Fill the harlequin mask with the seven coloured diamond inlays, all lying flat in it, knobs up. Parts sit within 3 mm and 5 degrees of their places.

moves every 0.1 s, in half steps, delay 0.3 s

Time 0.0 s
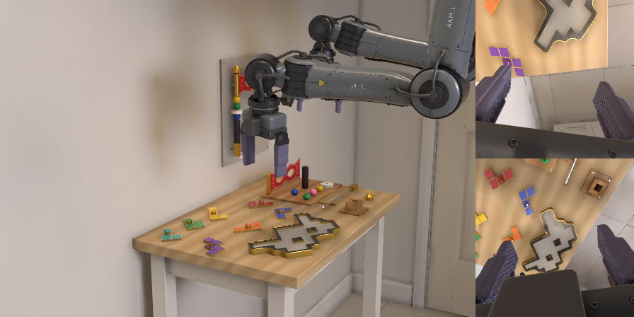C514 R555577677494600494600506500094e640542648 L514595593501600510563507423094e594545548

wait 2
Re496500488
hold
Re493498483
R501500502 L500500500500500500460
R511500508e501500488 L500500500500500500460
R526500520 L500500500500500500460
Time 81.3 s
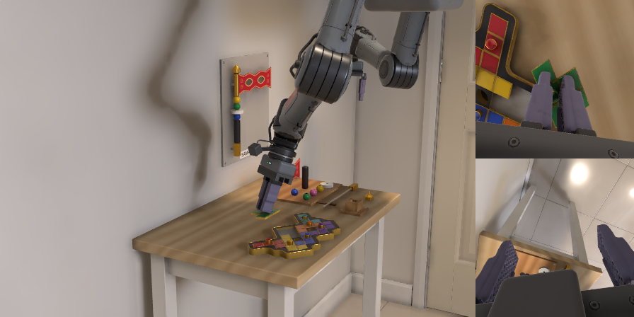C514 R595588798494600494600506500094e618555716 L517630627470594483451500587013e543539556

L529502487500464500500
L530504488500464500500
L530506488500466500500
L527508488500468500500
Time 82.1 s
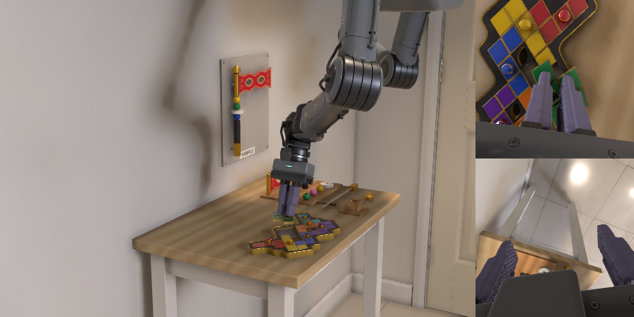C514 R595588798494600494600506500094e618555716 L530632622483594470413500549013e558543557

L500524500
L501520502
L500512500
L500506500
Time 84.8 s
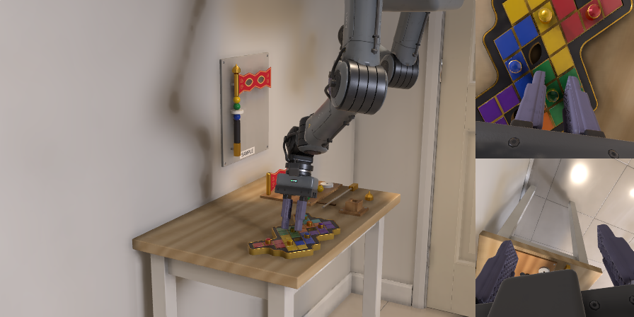C514 R595588798494600494600506500094e618555716 L532639620485594469410500543024e559545560

L523436513500526500500
L529454516498532501500
L530476518498532501500
L530480518500532500500
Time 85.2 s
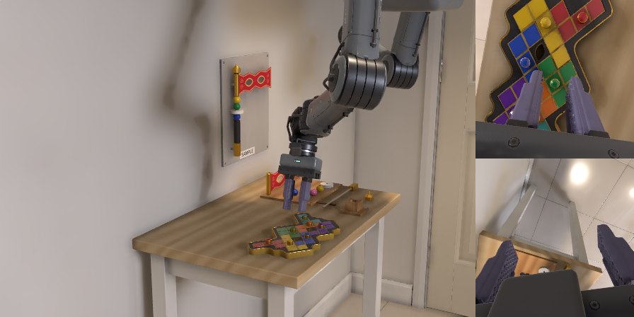C514 R595588798494600494600506500094e618555716 L535625622482594471415500553043e555541554

L534470516500532500500e446486506
L530462514500530500500e454486507
L523462513499524498500e469490505
L516470509499518498500e481494503
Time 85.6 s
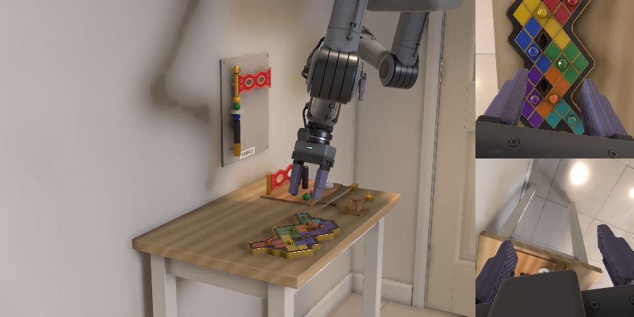C514 R595588798494600494600506500094e618555716 L542619626474594476431499572060e542537555

L513482507500512500500e490498503
L506492503e496500502
hold
hold
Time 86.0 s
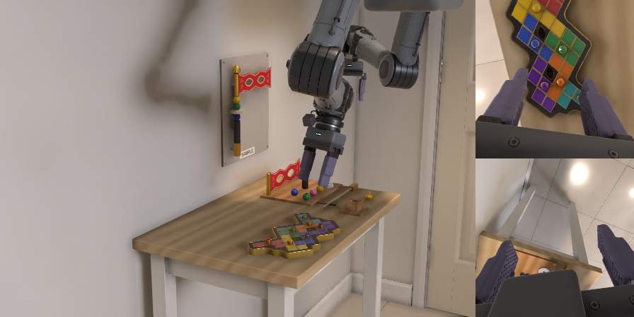C514 R595588798494600494600506500094e618555716 L546612628471594480442500582060e537536556

L500500500
hold
hold
hold
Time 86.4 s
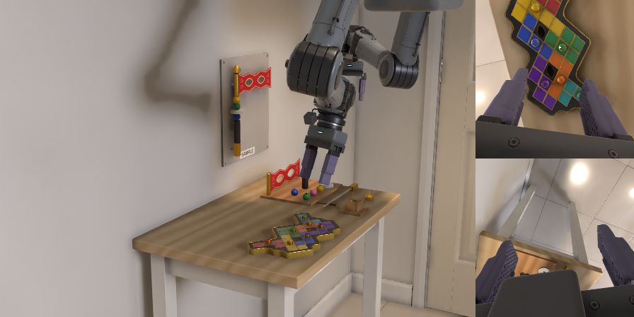C514 R595588798494600494600506500094e618554716 L546612628471594480442500582060e537536556

hold
hold
hold
hold
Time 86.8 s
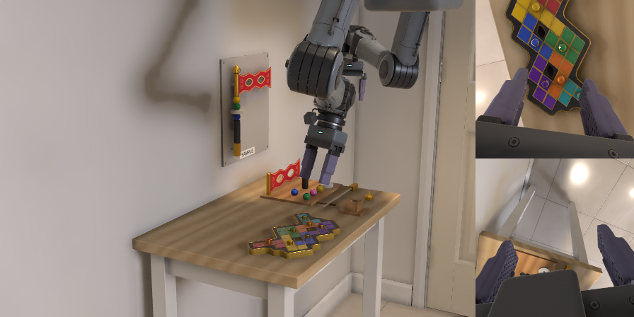C514 R595588798494600494600506500094e618554716 L546612628471594480442500582060e537536556

hold
hold
hold
hold
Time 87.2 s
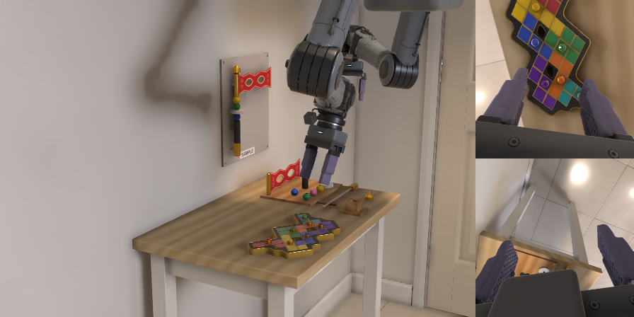C514 R595588798494600494600506500094e618554716 L546612628471594480442500582060e537536556

done
